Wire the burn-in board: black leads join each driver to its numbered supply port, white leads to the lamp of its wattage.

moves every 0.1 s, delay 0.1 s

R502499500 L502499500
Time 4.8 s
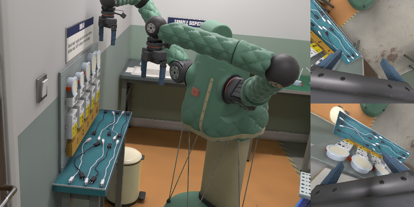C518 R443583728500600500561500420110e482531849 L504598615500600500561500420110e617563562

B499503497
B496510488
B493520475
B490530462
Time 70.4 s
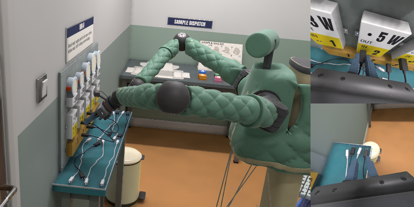C518 R474682777482571568596500527023e552590834 L429665653425566503505501600017e524589544

R497524524500522500500 L490498499
R497526522501518500500 L494498499
R499526517501511500500 L498498499
R501523512500506501500 L502498499
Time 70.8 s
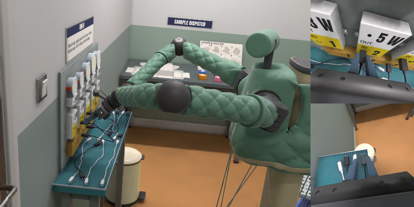C518 R473693787502571571600499498023e548598833 L429665653426567503506502600017e524589544

R501518507
R501512503e493508495 L502498500
R500506501e492504493
R499502500
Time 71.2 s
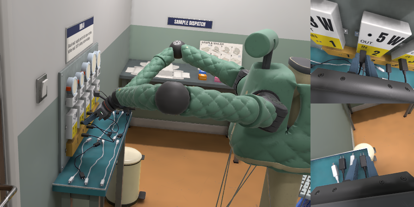C518 R472700790504571571600500495023e547602834 L429665653425566504506501600017e524589543

R498500499
R498500499
R500501499
R501502500
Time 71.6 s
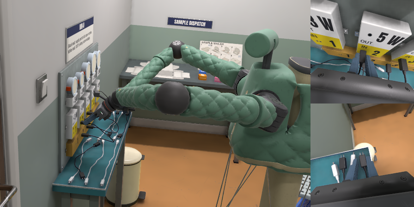C518 R471701790504571570600500495023e547602833 L429665653425566504505501600017e524590543

R501502500
R501501500
R501500499
hold
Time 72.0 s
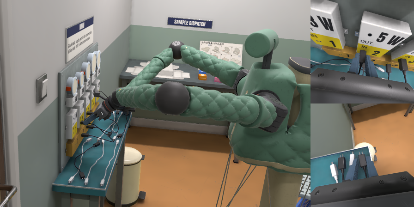C518 R472703790504571570600500495023e546603833 L429665653425566503505501600017e524590543

hold
hold
R501498500500500500477 L502498499499500501511
hold
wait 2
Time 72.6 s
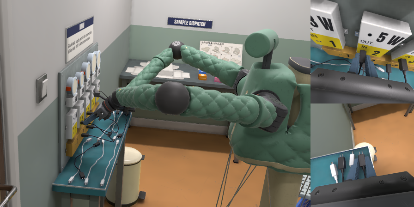C518 R472703790504571570600500495017e546603833 L429665653425566503505501600024e524590543

L501499499500500501500
hold
hold
hold
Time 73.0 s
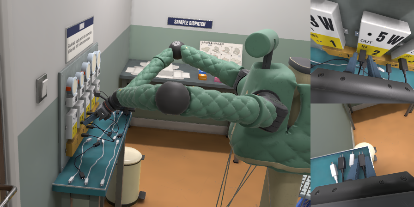C518 R472703790504571570600500495017e546603833 L430665653424565503505501600028e524590543

L503496499
L507494499
L512489499
L517485499
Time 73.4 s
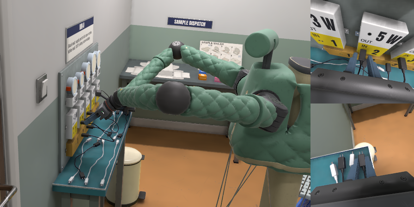C518 R471703790504571570600500495017e546603833 L431664653424565503505501600028e525589542

L518483499
L515486499
L509492499
L504496499
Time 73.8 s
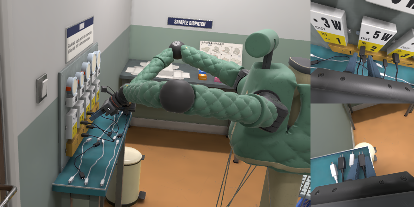C518 R472703790504571570600500495017e546603833 L437659653424565503505501600028e528587540

hold
hold
hold
L501499500500500500481
hold
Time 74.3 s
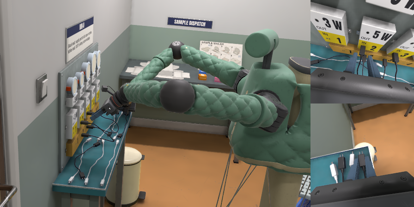C518 R471703790504571570600500495017e546603833 L438658653424565503505501600028e528586540

hold
L501498499
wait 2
L505498500502499500500
L511497501505496500500
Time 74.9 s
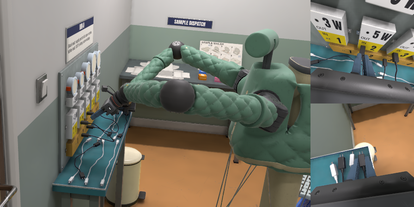C518 R472703790504571570600500495017e546603833 L438658653424565503505501600008e528586540

L522496503510491500500e499506498
L537495505517485499500e501510494
L549494509524480498500e501514493
L555495513529475498500
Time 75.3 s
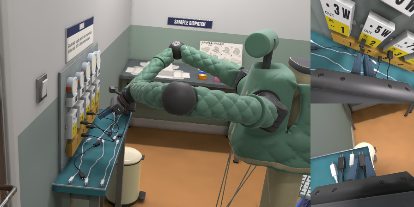C518 R471703790504571570600500495017e546603833 L449657654424565503490483598008e529588537

L554496518530473498500
L553500523532472498500
L547503528532472498500e480525519
L542506533532472497500e475528527
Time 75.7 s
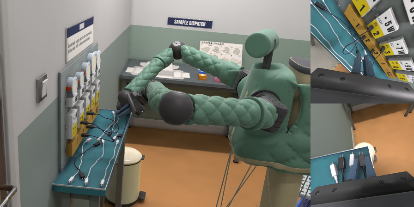C518 R472703790504571570600500495017e546603833 L470656662425566503456446572008e527596537

R501496499 L536507536532472497500e473529532
R501493499 L531510538532471498500
R501486499500499500500 L526512539531471498500
R501478498500497500500 L523513541532471498500
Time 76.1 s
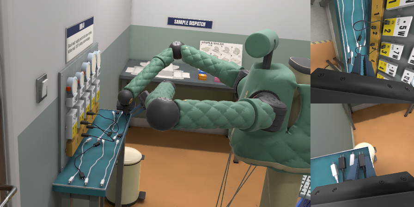C518 R472701790503571570600500495017e546603833 L484660677426568503434427519008e517606548

R501471496500493500500 L518514540532471498500
R501467493501489500500e505484501 L514515538531471498500e481549542
R501465490501485500500e507480501 L510516537531471498500e485550541
R501464487500480500500e510480503 L508516536532471498500e489553539
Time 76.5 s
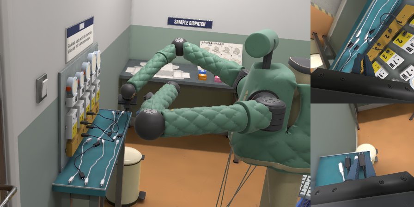C518 R471690788495571571600500507017e550598835 L491667693428569503436434461008e507625566

R500465485500477500500 L505516531531471498500
R500465483500475500500 L502515528531470498500
R498463481500475500500 L499514523530471498500
R496459477500475500500e513482505 L496514518530471498500e506552520
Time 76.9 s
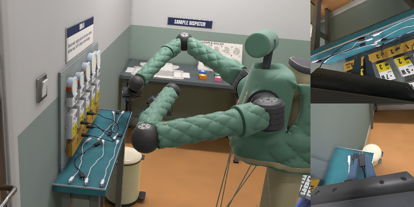C518 R471677783473571565592500538017e556589838 L492673706429570503461464415008e504646581

R493453472500477500500e510480501 L491511512526475499500
R491448467500478500500e507479498 L485509508520481499500
R489445464500478500500e505480495 L481506505513488500500
R487444462500478500500e504479494 L479503503507493500500
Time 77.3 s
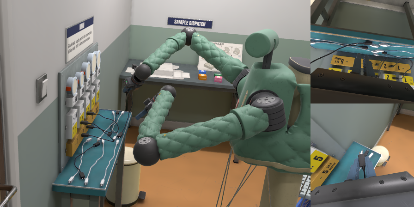C518 R468658771454571553575500566017e562581840 L488678711430571504490496401008e507663588

R488447459500478500500e501481491 L483501501
R489455456500479500500e496484489 L489499500
R491464450500479501500e491487486 L495498500
R492473446500479501500e486489483
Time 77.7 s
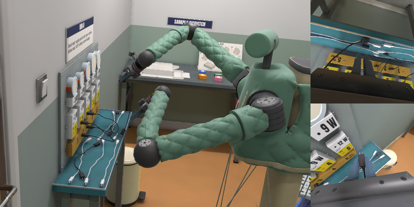C518 R462638754440571536551499586017e564572837 L481679712430571504494500400008e507666588

R493482443500480500500e481493480 L501498499
R494487439499480500500e477495477 L502498499
R496489440499481500500e478496477 L502499499
R497486448500483500500e482495480 L502499499
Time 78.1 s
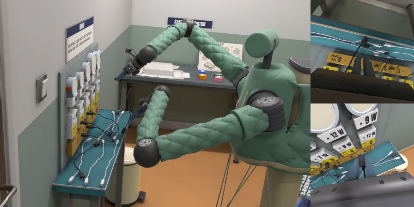C518 R459631731432571518525500597017e558567829 L481679712430571504494500400008e507665588

R499479458500486500500e487494483 L503499499
R501471468500490500500e492492487 L503497499
R503465480499494500500e499490492 L503495499
R504460490 L504491499
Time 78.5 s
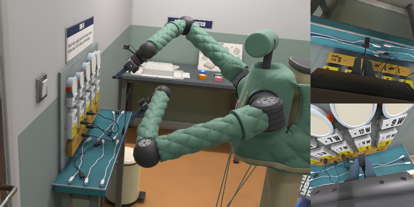C518 R458623715430571506508500600017e554562822 L482679712430571504494500400008e507665588

R505459496 L505486499
R505465498 L506482499
R503473498 L506482500
R502482498 L504487500
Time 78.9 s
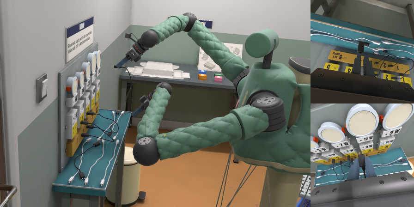C518 R460608714430571504506500600017e558557822 L484674712430571504494500400008e507664589

R501490499 L502492499
Re498500498
hold
R502498499
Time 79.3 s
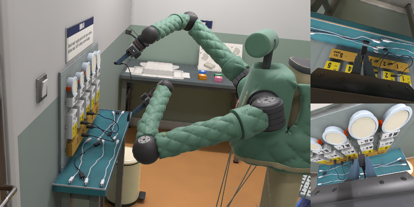C518 R459605714430571504506500600017e559555821 L484671712430571504494500400008e506662590

hold
hold
hold
L501498499
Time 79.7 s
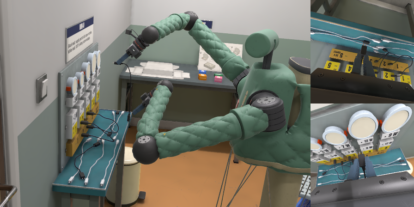C518 R460605714430571504506500600017e559555821 L484671712430571504494500400008e506662590

hold
hold
hold
hold
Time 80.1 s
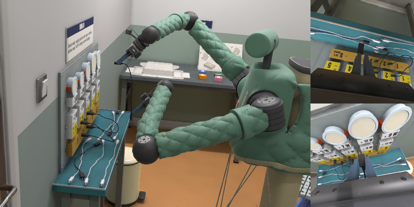C518 R460605714430571504507500600017e559555821 L484671712430571504494500400008e506662590

hold
hold
hold
hold
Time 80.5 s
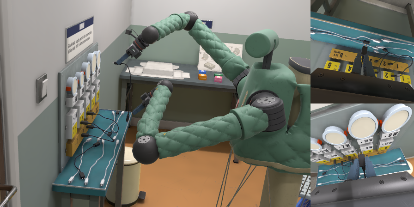C518 R460605714430571504507500600017e559555821 L484671712430571504494500400008e506662590

hold
hold
L501500499500500500540
L501502499500500500540
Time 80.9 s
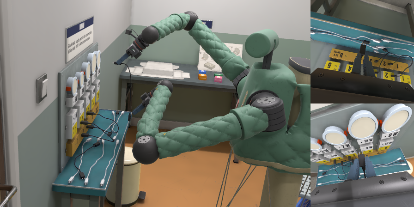C518 R460605714430571504507500600017e559555821 L484671712430571504494500400008e506662590

L500504499500500500540
L499506500501500500540
L498507500501500500527
L498508499
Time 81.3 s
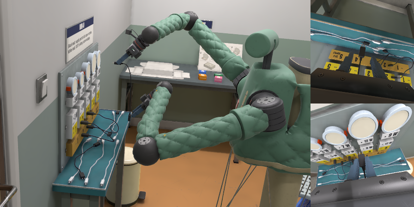C518 R460605714430571504507500600017e559555821 L484674712430571504494500400048e507664590

L496508499
L494507499
L490505500e501500497
L488504500
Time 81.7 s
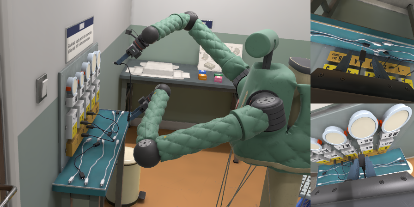C518 R460605714430571504507500600017e559555821 L481677712430571504494500400057e507666589

L489502500
L493502499
hold
hold
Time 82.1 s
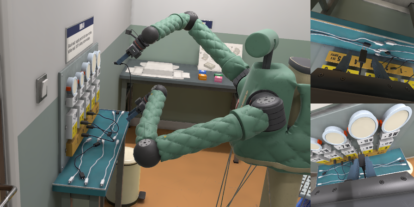C518 R460605714430571504507500600017e559555821 L477679713430571504494500400057e507665588

hold
L501498499500500500460
L501498499500500500460
L501498499500500501460
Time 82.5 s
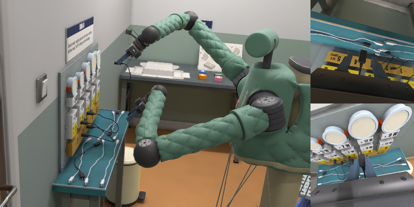C518 R460605714430571504507500600017e559555821 L477679713430571504494500400042e508665588

L501499500500500501469
L501499500500500500500
hold
hold
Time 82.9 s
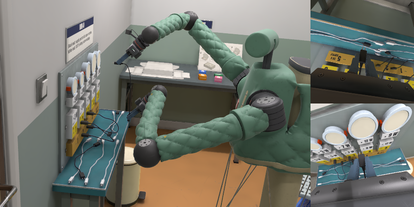C518 R460605714430571504507500600017e559555821 L477679713430571504494500400017e507665588

hold
L501498498498502500500
L500497498495505501500
R501500501 L500495498490510501500
R501501504 L499493498485515502500
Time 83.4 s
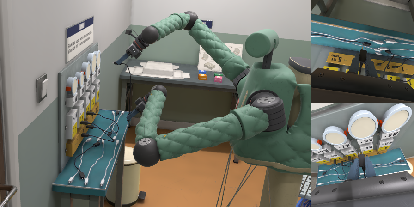C518 R460605714430571504507500600017e559555821 L477679712429571504489495401017e507664588

R502504509 L498492497479520502500e492466494
R502506514 L498492497475524502500e492461493
R503509521 L497492497472527502500e493458494
R503511525 L496493497472527502500e494458495
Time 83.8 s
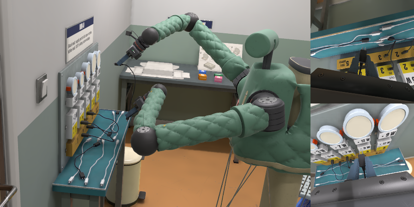C518 R460607719430571504507500600017e561557824 L476676712428569504462465415017e504651586

R503514527 L494495496472527502500
R502515528e509519520 L493497496471527502500
R502516529e509517520 L491497496470528502500
R502517527e509518519 L491499497471527502500
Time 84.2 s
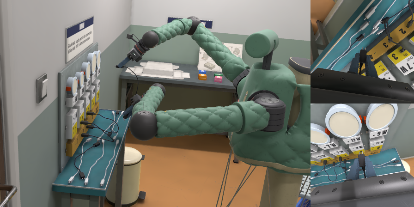C518 R461613730430571504506500600017e566563833 L473675711427568504438436456017e502633584

R502520524e506520516 L490500497471527503500
R501522521e504520514 L490501497471527502500
R500525517e501519511 L488501497470526502500
R500528514e499519509 L487503497470526502500
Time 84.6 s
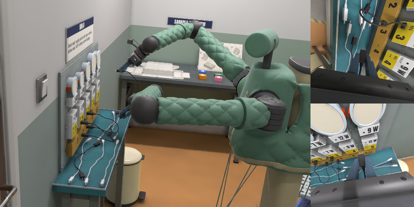C518 R461623740430571504506500600017e571570840 L468676710426567504434426511017e502617584

R499530513e498519508 L486504497470526502500
R499530512e497519507 L485504498470526502500
R499530512e497518506 L484505498470526503500
R499530512e498518507 L483505498470526502500
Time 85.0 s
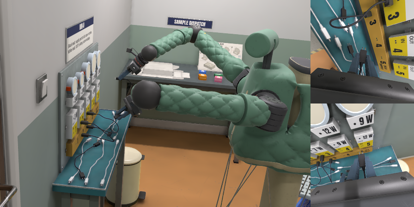C518 R460636746430571504507500600017e572577845 L461678709424565503451440563017e503603588

R500530511e497518505 L482506498470526502500
R500527510e497517505 L481506499470525502500
R499522509e496515503 L480506499472524502500
R500517507e497512503 L478505500475521502500
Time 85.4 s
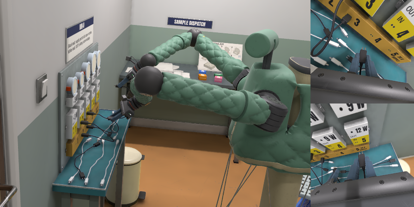C518 R460648751430571504506500600017e572583847 L453681709423564503482474595017e504591594

R500512504e496507500 L477506499480517501500
R501506501e496507500 L478505500485512501500
R501501500e496504499 L480503499492507501500
L484503500497503501500
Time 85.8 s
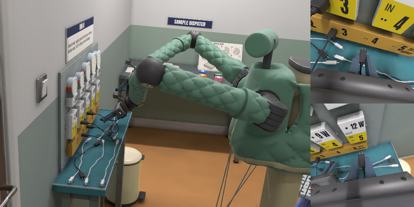C518 R459653753430571504507500600017e572586849 L444684709423563503504500600017e505584600

L489501500499501500500
R501498498 L493500500
hold
L500499499
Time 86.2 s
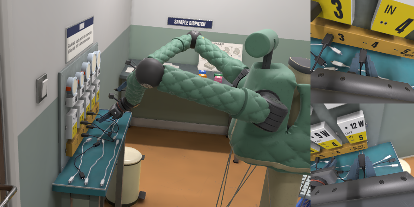C518 R459653753430571504507500600017e573586849 L439685710423563503505502600017e504585602

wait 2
L498499500
L495499500500500499500
L492499500500501498500
L489498499
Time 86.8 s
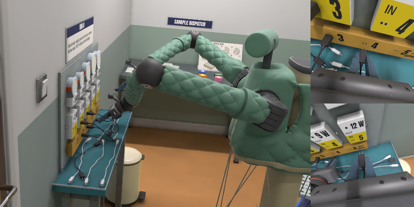C518 R459653753430571504507500600017e573586849 L438686710423564503505502600017e504585602

L489498499
L489498500
L489498500
L488498500
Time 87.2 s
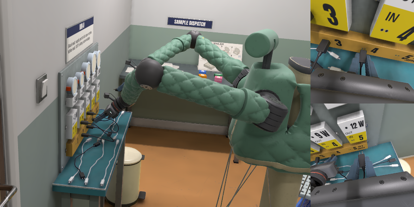C518 R459653753430571504507500600017e572586849 L433686710424565504506502600017e504586602

L488499499
L487499499
R499500500500499500500 L490499499
L494499499
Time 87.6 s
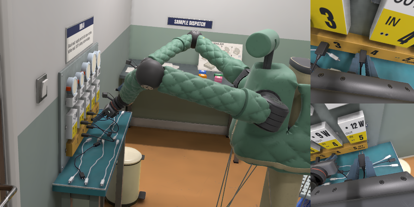C518 R460653753430571504507500600017e572586849 L432685710425566503506502600017e504587602

L498499499
L501499499
R503497498 L502499499
hold
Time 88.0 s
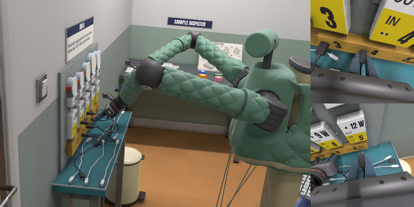C518 R459653753430571504506500600017e572587849 L432686710424565504506501600017e504587602

hold
hold
hold
L502499499500500500511
hold
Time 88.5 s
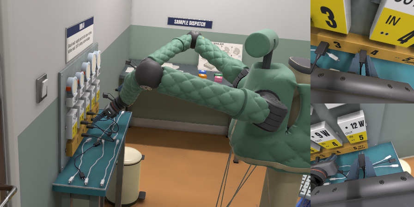C518 R459653753430571504506500600017e573587849 L432686710424565504506501600017e504587602

hold
L501498499
hold
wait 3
L501498499
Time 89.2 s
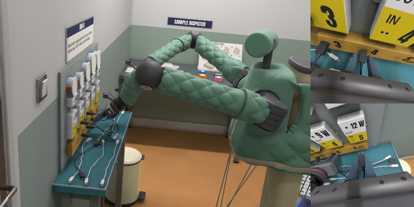C518 R459653753430571504506500600017e573587849 L432686710424565504506502600028e504587602

L503496499
L507493499e500499504
R501498499 L514489498e501495502
L521486496e503491498
L531482492
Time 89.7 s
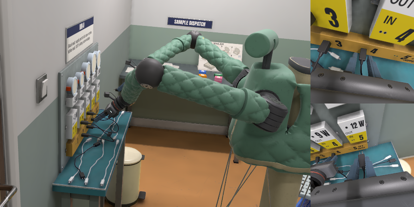C518 R459653753430571504506500600017e573587849 L435684710424565504506502600028e505584601

L540481490
R500499495 L548481486
R499501490 L553482482
R497503480 L555484477500499499500e509486482
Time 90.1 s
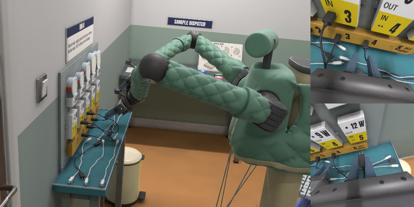C518 R459653753430571504506500600017e572587849 L450677706424565504506501600028e508577595

R496505471 L551486473500497499500e509487482
R494508462501500500500 L541489466500495499500e510489479
R492511456 L531491459500493499500
R490511452e456497461 L518493449500490499500
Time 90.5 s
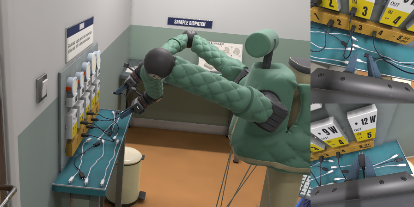C518 R457656742430571504506500600017e563585842 L470671696424565502503501600028e512570586

R489511453 L508495442501487498500
R487510459500500501500 L500496437501485498500
R484510467 L496496435501484498500e517502458
R481508476 L494496434500484499500
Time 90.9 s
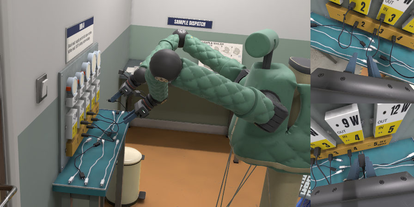C518 R452661724430571505506499600017e547584828 L474670673426567490487500599028e518569570

R479506483 L495497434500484499500
R480505489 L495497433501483498500
R484503493 L494497434501483498500
R489501496 L495497437500484498500e519524456
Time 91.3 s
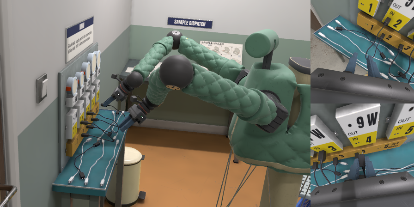C518 R443665716430571505506499600017e539585819 L471669646432568474464499593028e528570551

R494500498 L496497440500486499500e519537452
R497499499 L497498449500488499500e516540459
L497498459500490499500
R501499501 L498498473500493500500
